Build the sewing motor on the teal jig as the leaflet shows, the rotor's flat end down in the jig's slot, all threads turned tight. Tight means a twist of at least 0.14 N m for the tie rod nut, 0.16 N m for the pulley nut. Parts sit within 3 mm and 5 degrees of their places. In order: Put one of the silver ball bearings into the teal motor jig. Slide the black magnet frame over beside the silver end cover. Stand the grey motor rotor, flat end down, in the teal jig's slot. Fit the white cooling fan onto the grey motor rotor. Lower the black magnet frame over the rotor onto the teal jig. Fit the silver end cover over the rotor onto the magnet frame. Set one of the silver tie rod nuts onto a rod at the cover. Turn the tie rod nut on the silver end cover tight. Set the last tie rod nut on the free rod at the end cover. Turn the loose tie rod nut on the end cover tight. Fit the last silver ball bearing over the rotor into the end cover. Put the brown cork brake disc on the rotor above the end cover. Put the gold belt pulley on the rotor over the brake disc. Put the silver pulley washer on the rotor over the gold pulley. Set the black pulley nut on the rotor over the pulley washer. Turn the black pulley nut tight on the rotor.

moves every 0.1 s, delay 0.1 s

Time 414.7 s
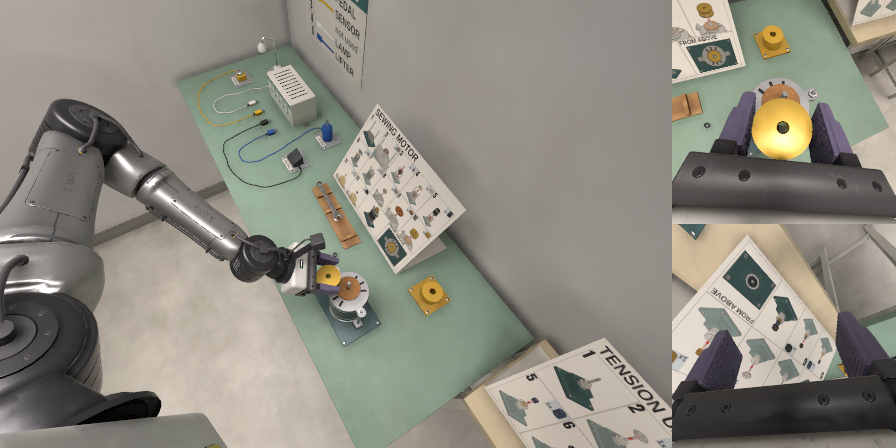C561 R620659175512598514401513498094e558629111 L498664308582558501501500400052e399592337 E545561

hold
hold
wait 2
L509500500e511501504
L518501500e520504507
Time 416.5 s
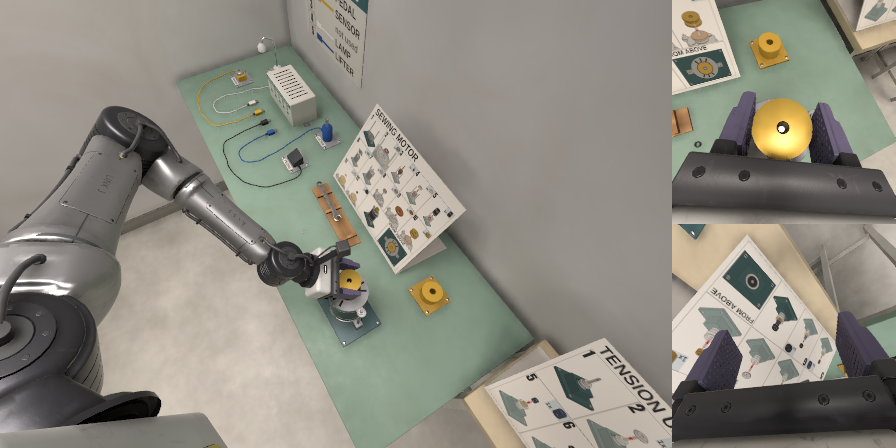C561 R620659175512598514401513498094e558629111 L510671308582558501501500400052e412599340 E545561

L500511500
L500512500
L500510500
L500506500
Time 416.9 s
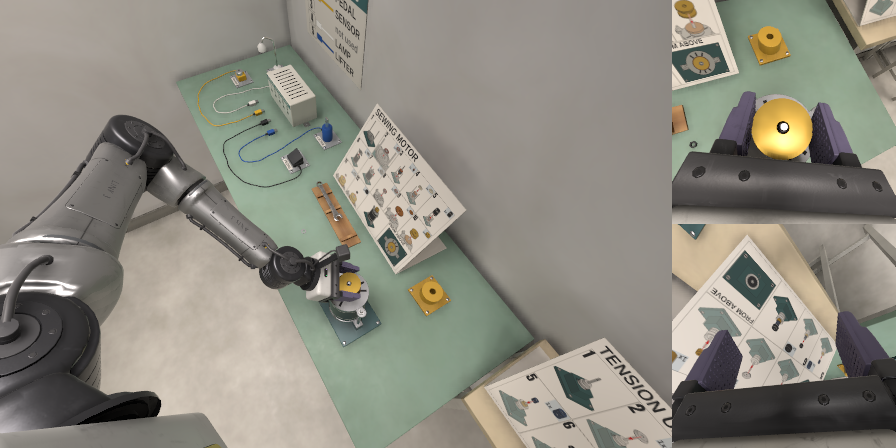C561 R620659175512598514401513498094e558629111 L510676308582558501501500400052e413603339 E545561

hold
L500501501
hold
hold
L500501500500500500511
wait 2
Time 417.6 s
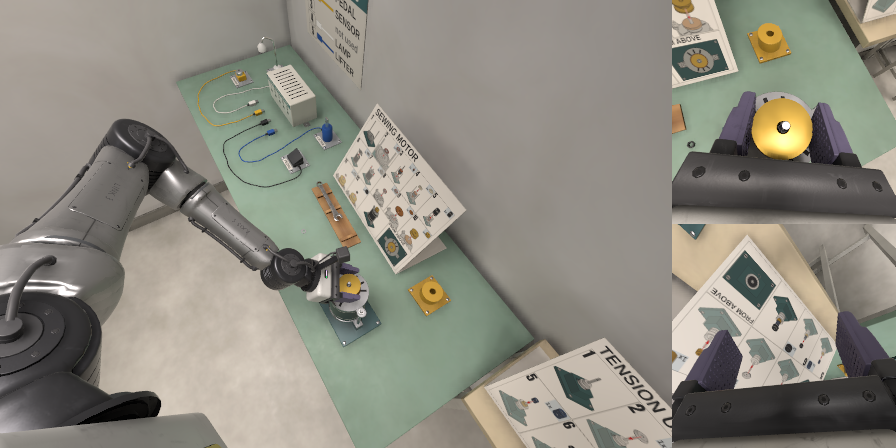C561 R620659175512598514401513498094e558629111 L510677308582558501501500400052e413603338 E545561

hold
L500500500
hold
L500496500
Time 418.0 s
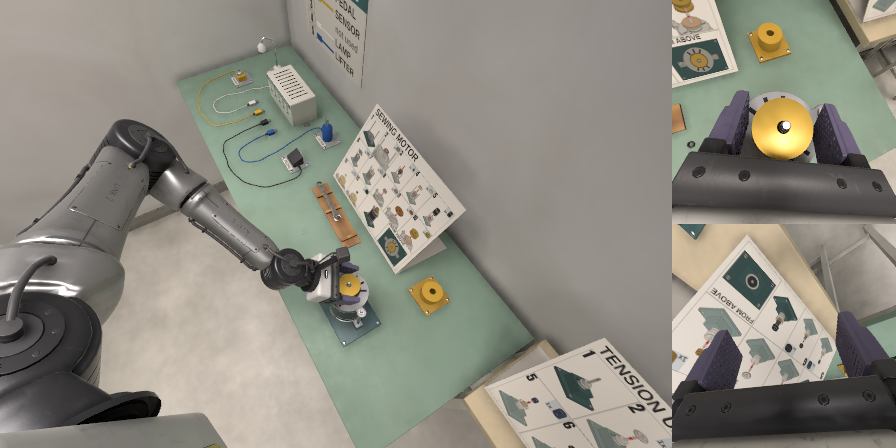C561 R620659175512598514401513498094e558629111 L510678308582558501501500400063e413603338 E545561

L500489500
L500482500
L500478500
L500477500
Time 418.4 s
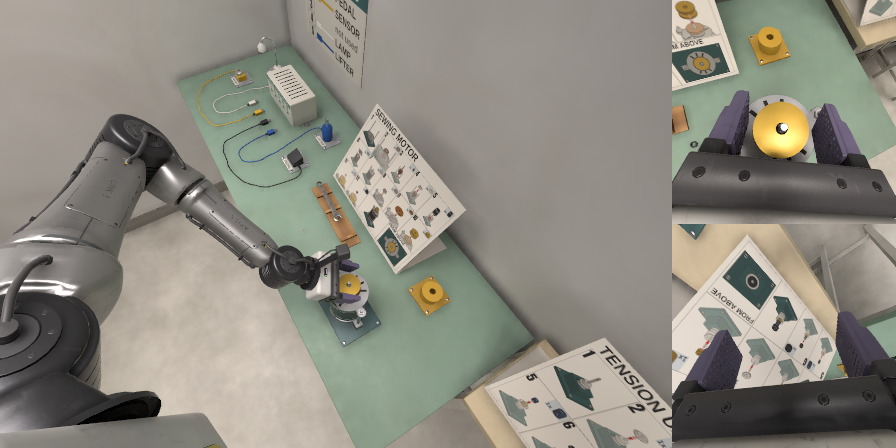C561 R620659175512598514401513498094e558629111 L510672308582558501501500400063e412599340 E545561

L500476500
L500482500
L500491500
hold
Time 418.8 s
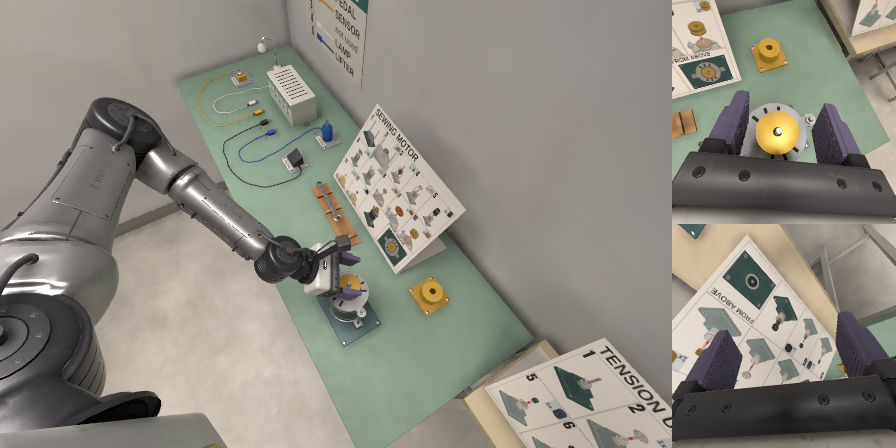C561 R620659175512598514401513498094e558629111 L510664308582558501501500400063e411594341 E545561

hold
hold
hold
L494502511500496500495
L488504523500492500500
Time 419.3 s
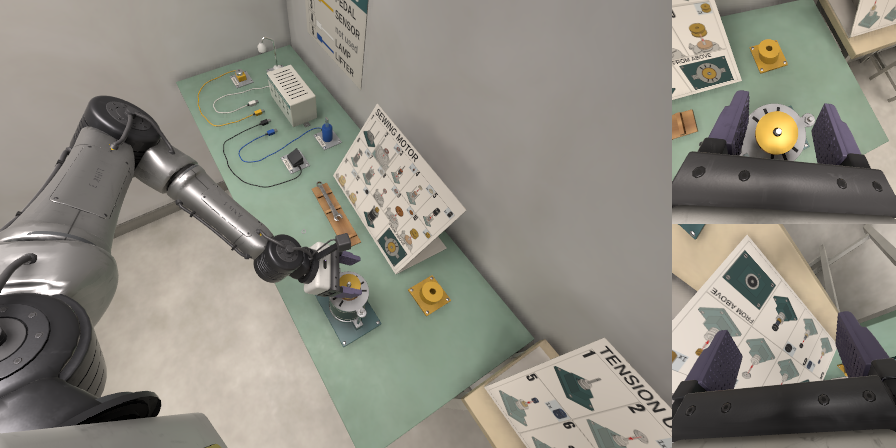C561 R620659175512598514401513498094e558629111 L509664309582558502503500400063e409594341 E545561

L482510534500489500500
L480517539500487499495
L480523539500486499495
L480528537500487500495
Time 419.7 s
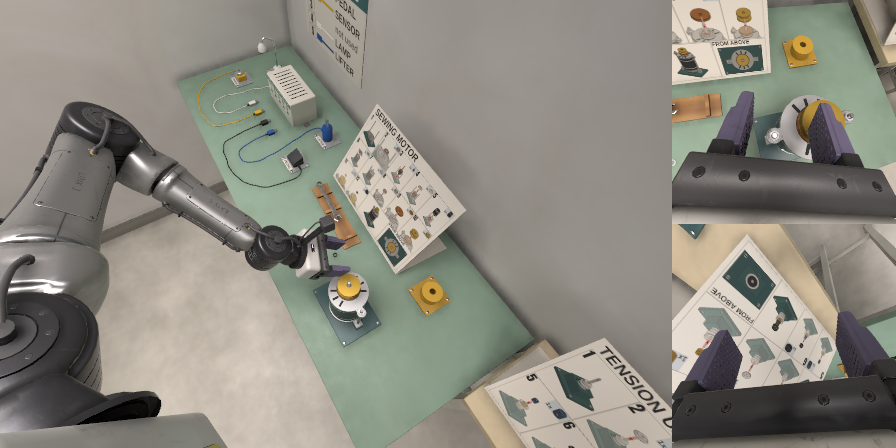C561 R620659175512598514401513498094e558629111 L501670325580557517521500402053e401595337 E545561

L481530536500488500495e495509495
L481531535500488500495
L482531534500487500495
L481531534500487500495
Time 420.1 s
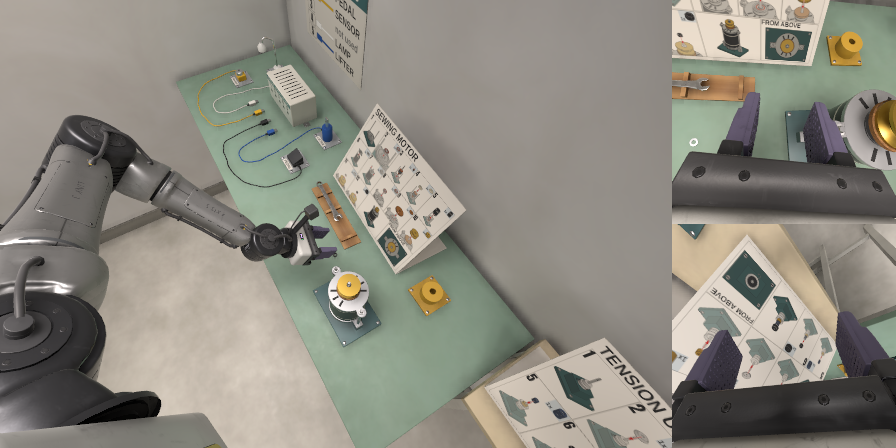C561 R620659175512598514401513498094e558629111 L492684340576557532539500408043e399600335 E545561

L481531534500488500495
L481531534500488500495
L481531534500488500495
L481532534500488500495
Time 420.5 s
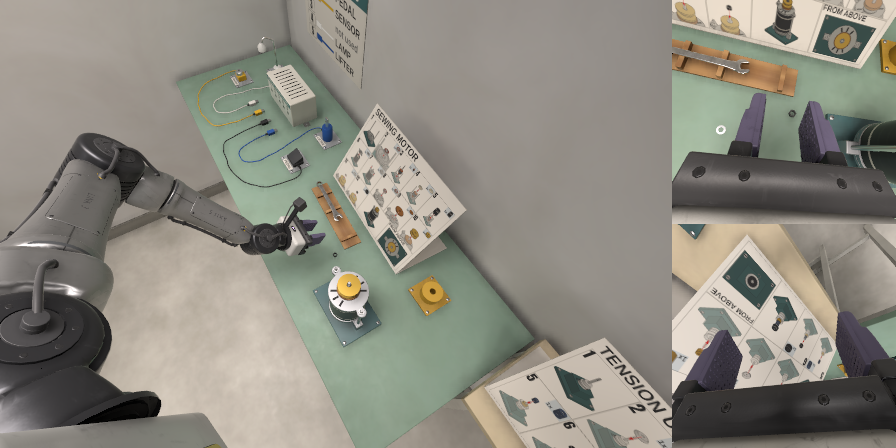C561 R620659175512598514401513498094e558629111 L484697355569557544555499416033e401607332 E545561

L481532534500487500500
L481530532500488500500e513518495
L484525527500490501500
L488519521500492501500
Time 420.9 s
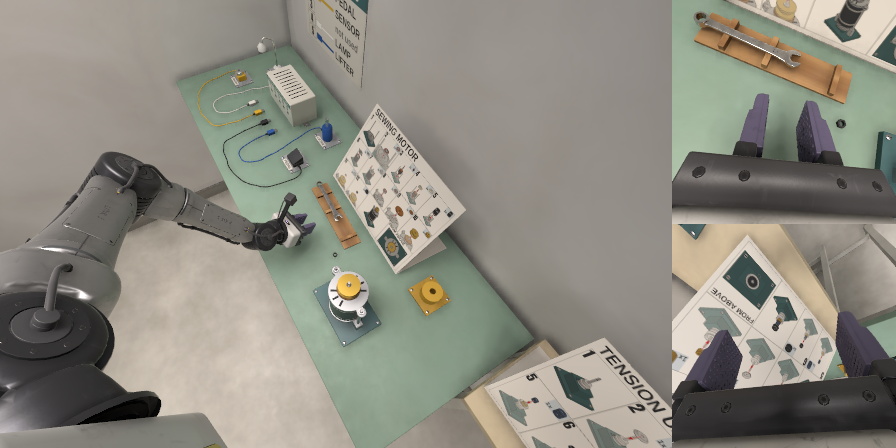C561 R620659175512598514401513498094e558629111 L476710369561557555568499427030e406615330 E545561

L494510511
L498503503
hold
L500500500
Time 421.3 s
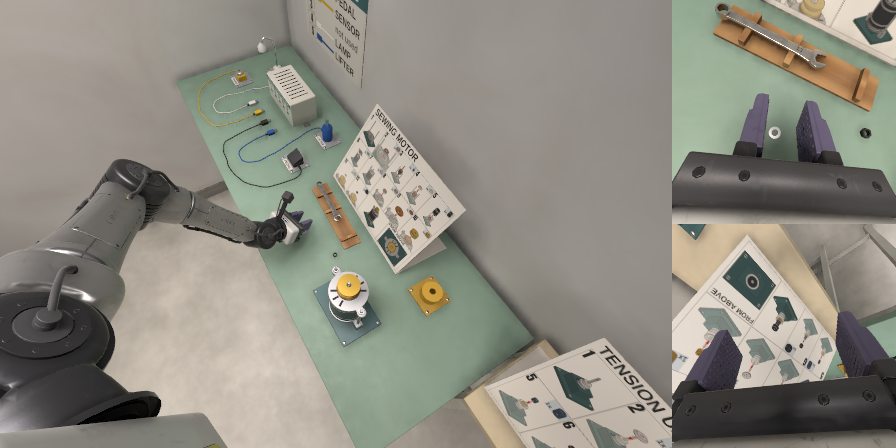C561 R620659175512598514401513498094e558629111 L475713371558558557570499429030e407617329 E545561

L500502500
L499512500501499500500
L499523500
L500527499
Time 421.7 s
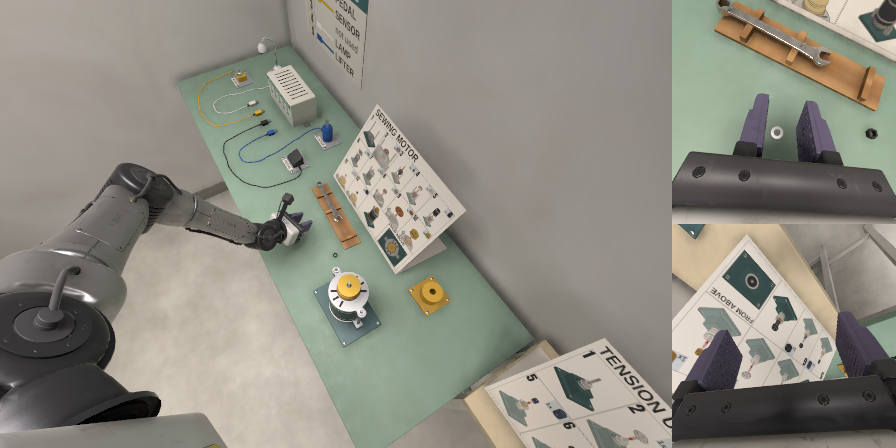C561 R620659175512598514401513498094e558629111 L474718372558557558571500430030e409621327 E545561

L500524499
L499515500
L499508500
L500503501
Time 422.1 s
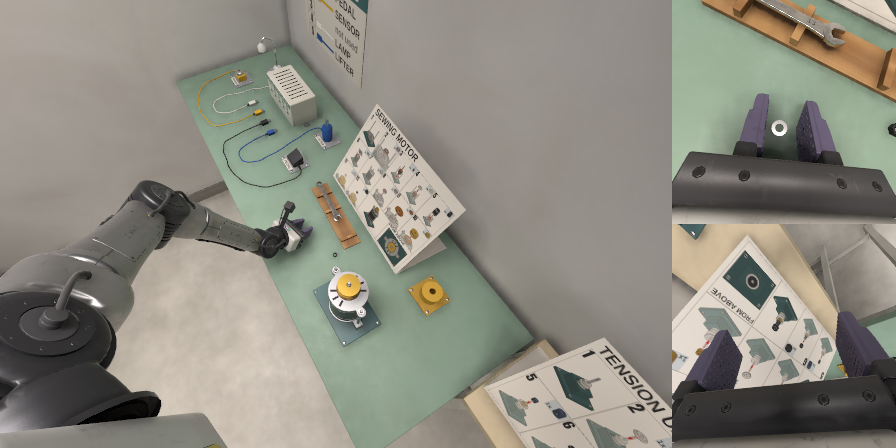C561 R620659175512598514401513498094e558629111 L474724371558557558571500430031e413626324 E545561

L500503501500500500495
hold
L500503501500500501495
hold
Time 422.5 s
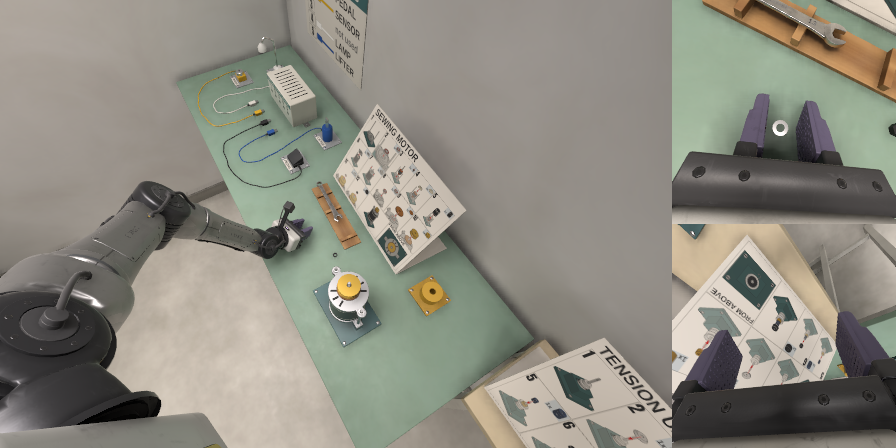C561 R620659175512598514401513498094e558629111 L474725372558557558571500430026e413627324 E545561

L501503500500500501495
hold
L500503501500500500495
hold
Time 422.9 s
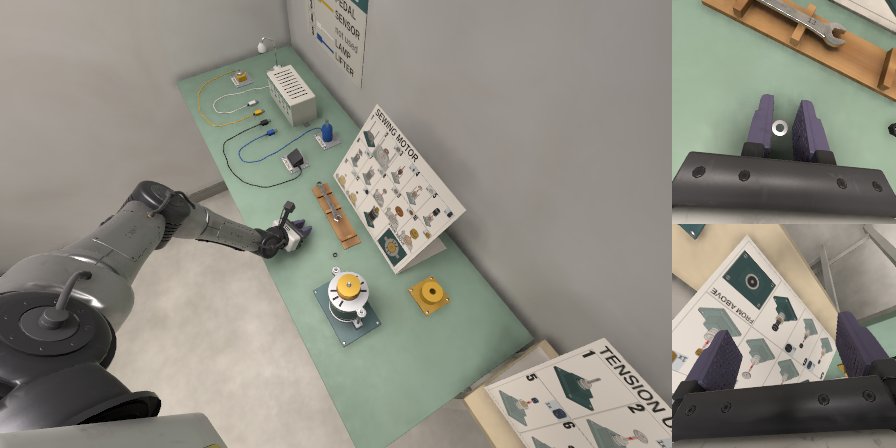C561 R620659175512598514401513498094e558629111 L474725372558557558571500429017e413627324 E545561

L501503500500500501495
hold
L501503499500500500496
hold
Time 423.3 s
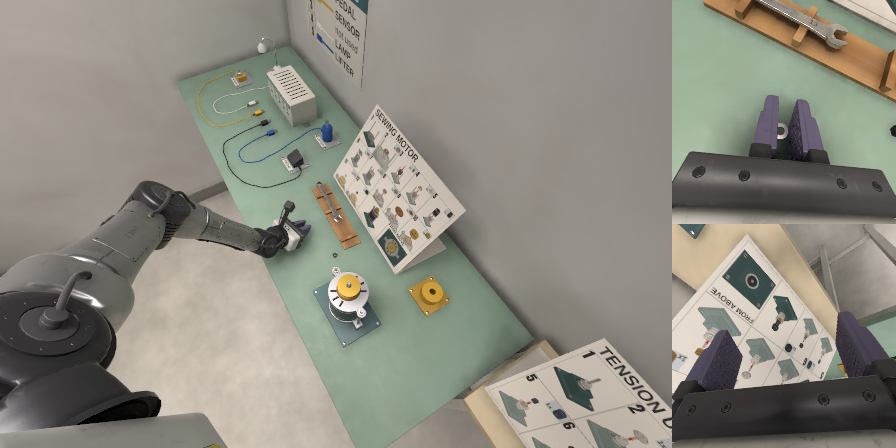C561 R620659175512598514401513498094e558629111 L474725372558557558571500430014e414627324 E545561

L500503498500500501496
L500503498500500501505
hold
hold
L503491494
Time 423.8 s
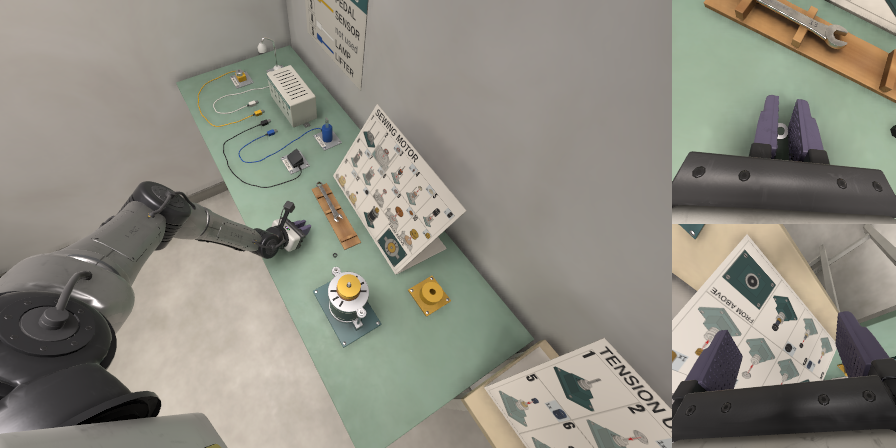C561 R620659175512598514401513498094e558629111 L474725372558556559571500430014e414627324 E545561

L505479488499501501500
L509467482500502500500e482474513
L512462475500503500500
L515463468500504500500
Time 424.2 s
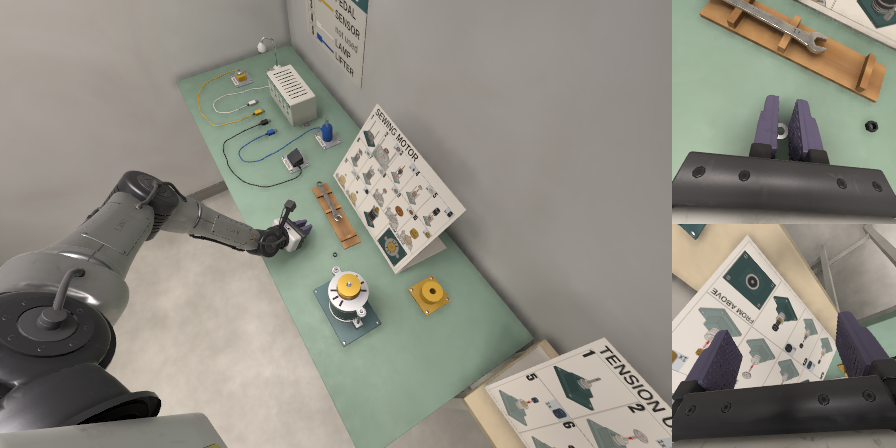C561 R620659175512598514401513498094e558629111 L477714366559557557570500428014e406617329 E545561

L516465466500505499500
L517465465500505499500
L518465466500504500500
L517466466500504500500
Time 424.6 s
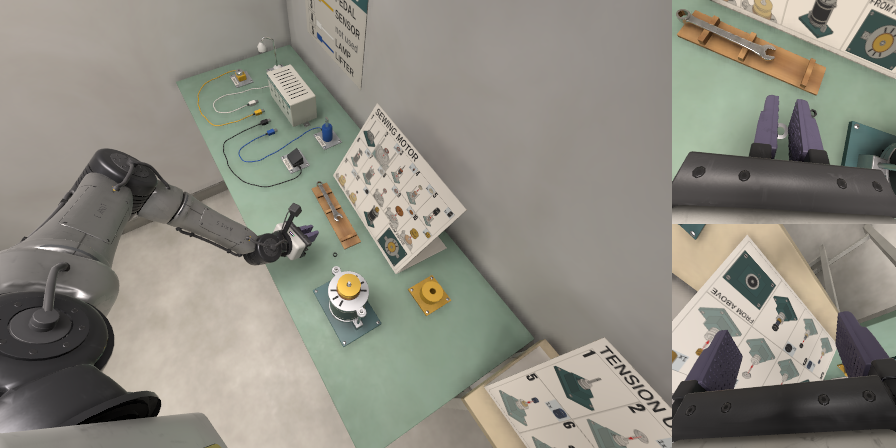C561 R620659175512598514401513498094e558629111 L484699351562557554565500424014e402609331 E545561

L517466465500504500500
L516466465500504500500e500489505
L517466465500504499500e502491505
L517466466500504499500
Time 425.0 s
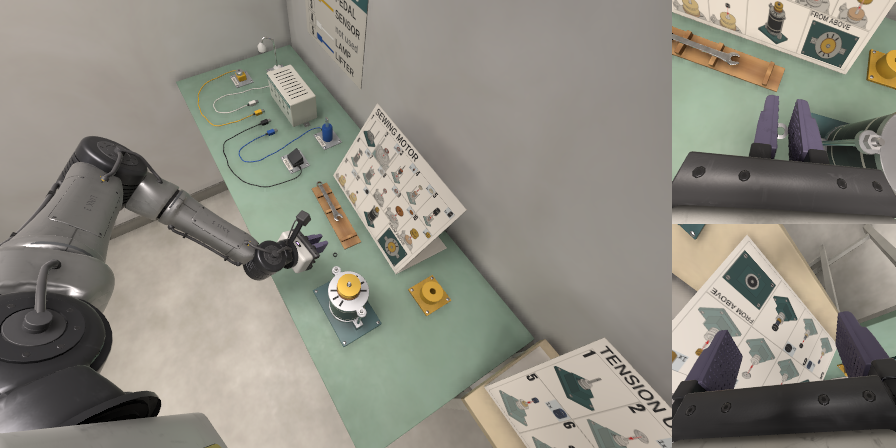C561 R620659175512598514401513498094e558629111 L491684336565557550561500421014e401605333 E545561

L516467466500504500500
L517468464500505500500
L518471463500505500500
L517479465500504500500
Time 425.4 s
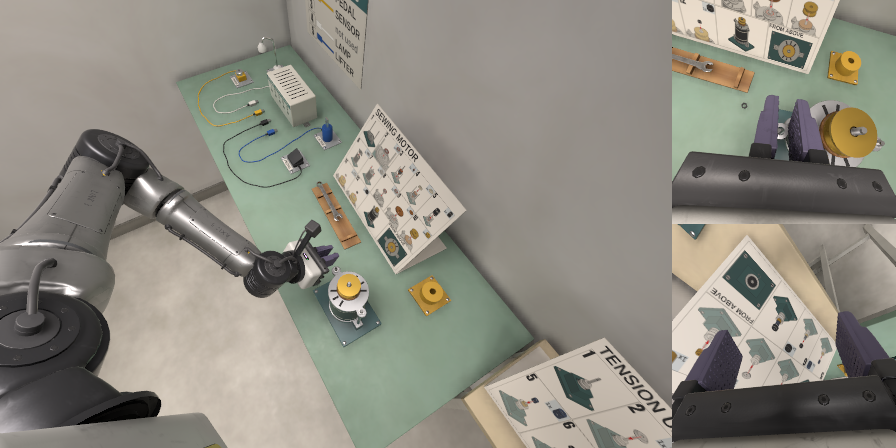C561 R620659175512598514401513498094e558629111 L498670321568557546555500417014e404605334 E545561

L515486470500503500500
L511493476500503500500
L508497483
L505499490500501500500e509504501
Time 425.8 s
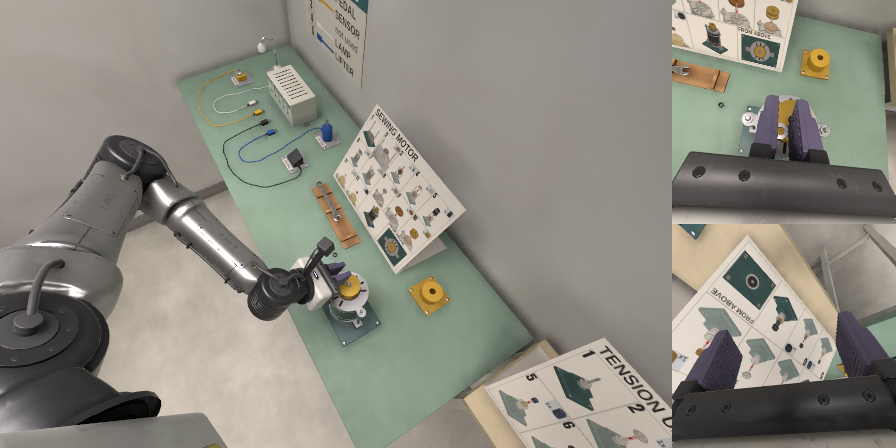C561 R620659175512598514401513498094e558629111 L504664309570557542551501414014e410610334 E545561

L503499495e506501502
L501500498
hold
hold
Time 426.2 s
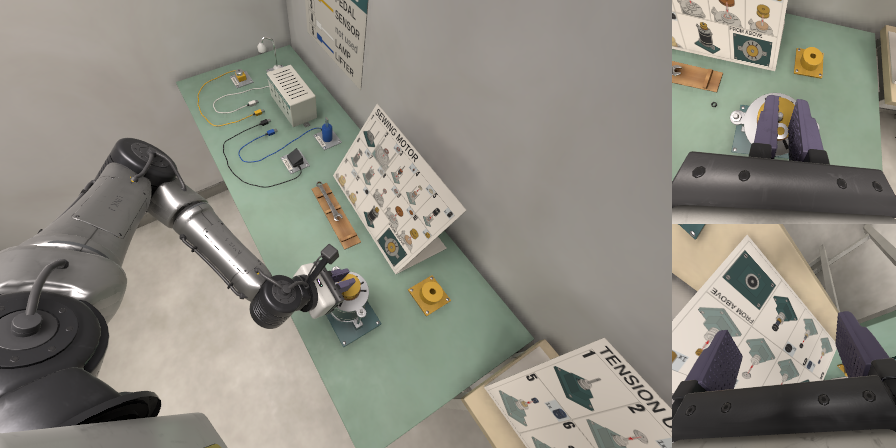C561 R620659175512598514401513498094e558629111 L505664307570557542551501414014e412610335 E545561

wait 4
L499500501
hold
L500500500
hold
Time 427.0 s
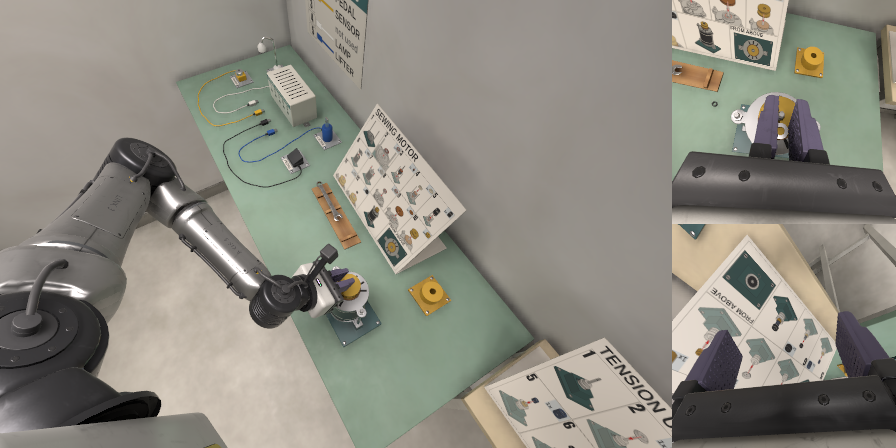C561 R620659175512598514401513498094e558629111 L505664307570557542551501414014e411610335 E545561

L501500500
L504501502499501499500
L509502504
L510504505
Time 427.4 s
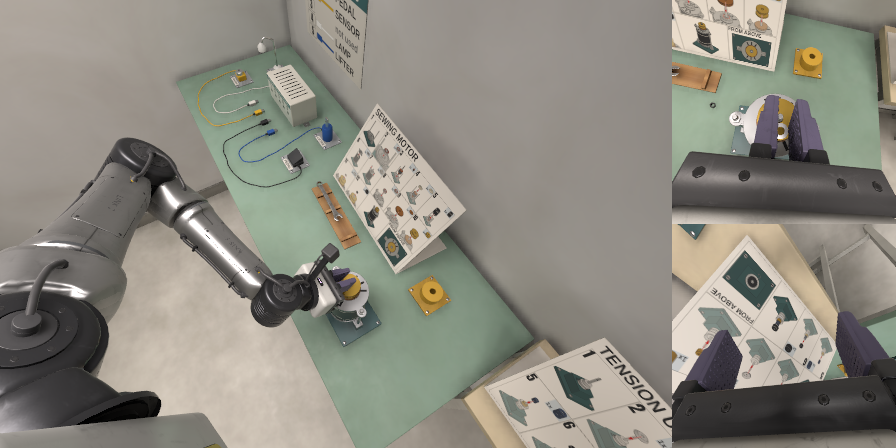C561 R620659175512598514401513498094e558629111 L507664308571557541550499413014e412610335 E545561

L509505505
L507505503
L504505502
L502505501
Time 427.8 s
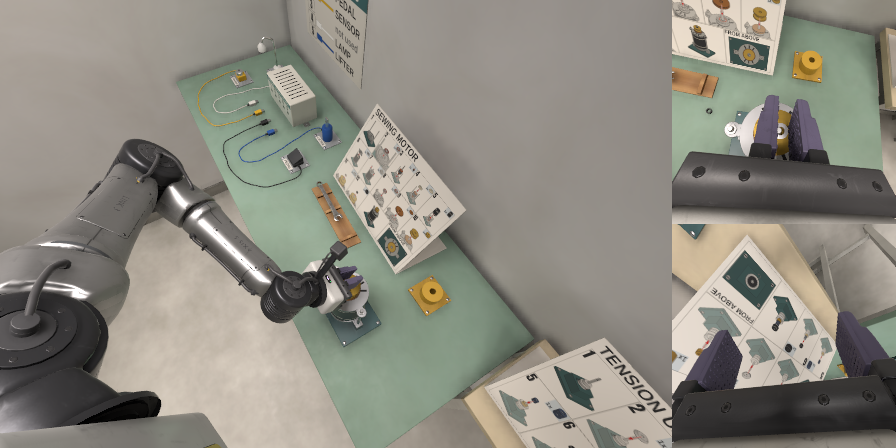C561 R620659175512598514401513498094e558629111 L510667309571557541550499413014e415611335 E545561

L500505500
L500505500
L500506500
L500508500
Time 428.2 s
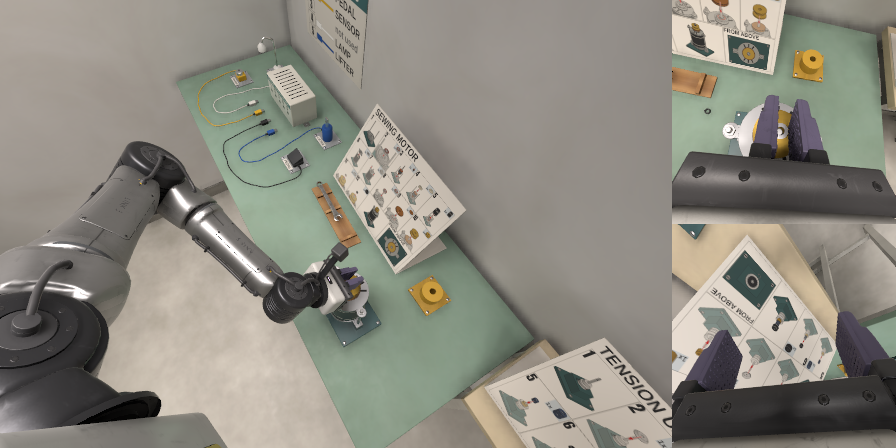C561 R620659175512598514401513498094e558629111 L510669309571557541550500414014e415612335 E545561

L499510499
L500509499
L499508498499500501505
L498507498
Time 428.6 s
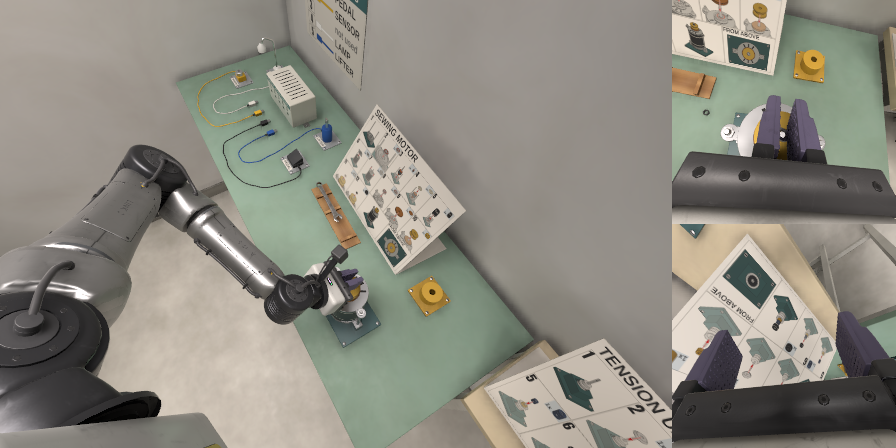C561 R620659175512598514401513498094e558629111 L510671310572556541550499414011e415613334 E545561

hold
hold
hold
L497506497
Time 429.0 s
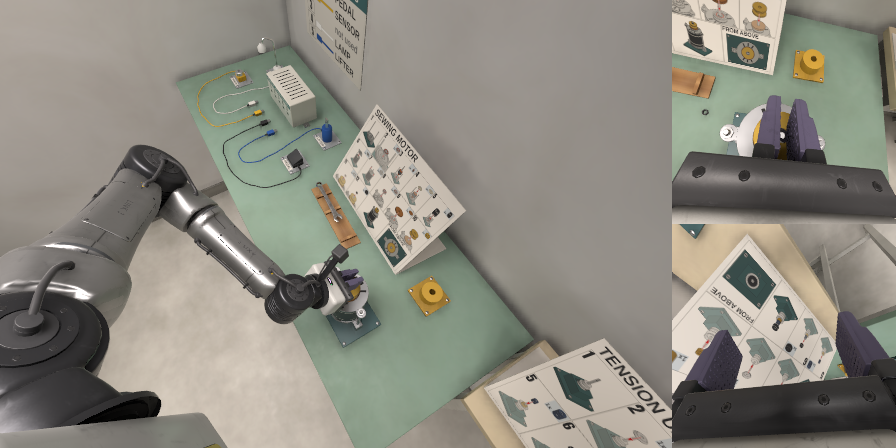C561 R620659175512598514401513498094e558629111 L510671310572556541550499414010e415613334 E545561

hold
hold
hold
L497506497500501502505
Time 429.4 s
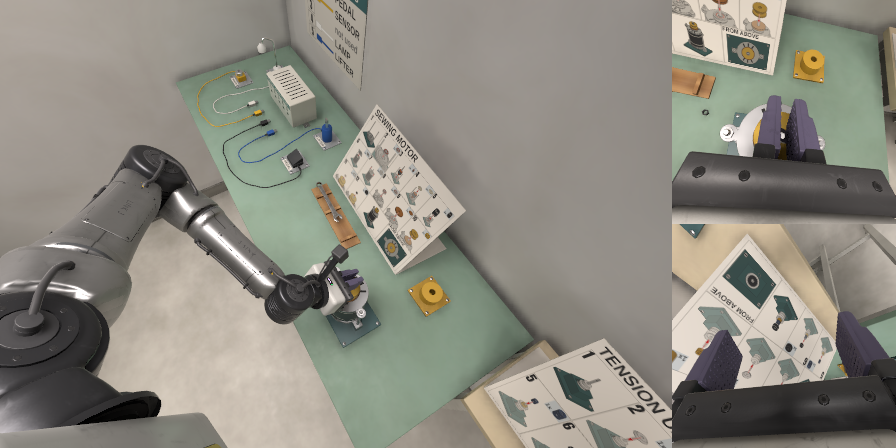C561 R620659175512598514401513498094e558629111 L510671310572556541550499414010e415614334 E545561

hold
hold
L497506497499500501500
hold
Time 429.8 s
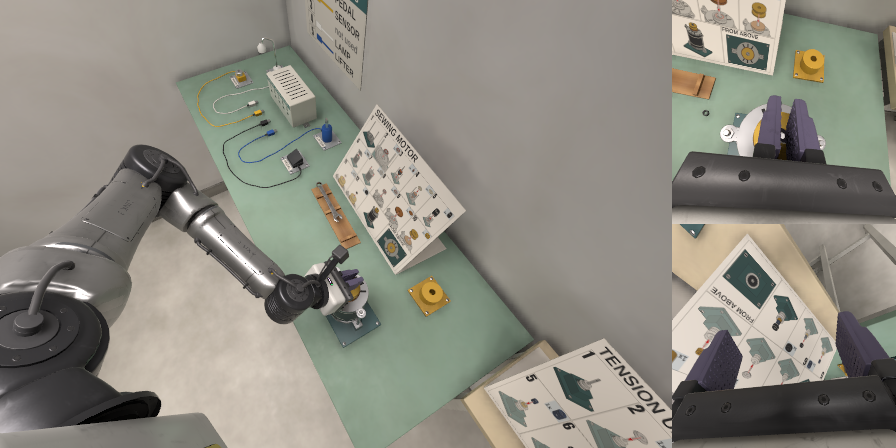C561 R620659175512598514401513498094e558629111 L511671310572556541550499413010e415613334 E545561

hold
hold
hold
hold
hold
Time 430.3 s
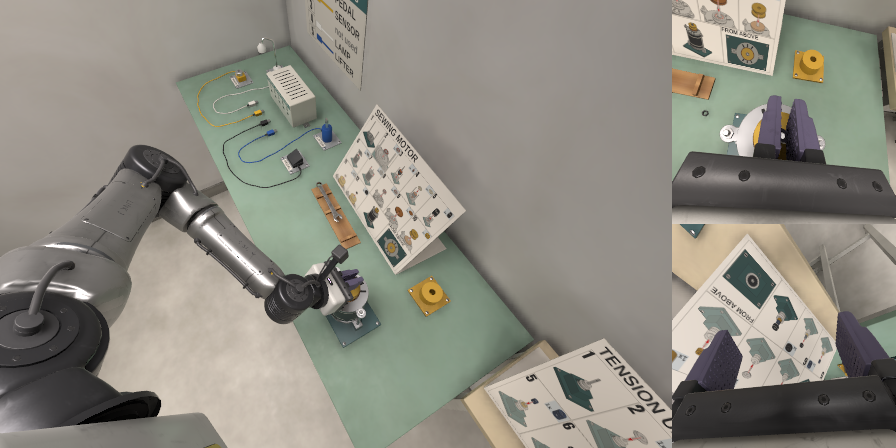C561 R620659175512598514401513498094e558629111 L511671310572556541550499413010e415613334 E545561

hold
hold
hold
hold
hold
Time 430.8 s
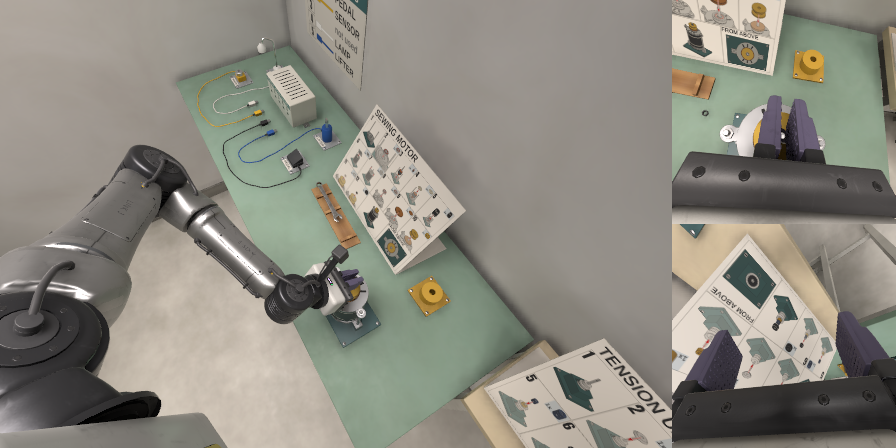C561 R620659175512598514401513498094e558629111 L511671310572556541550499413010e415613334 E545561

hold
hold
hold
hold
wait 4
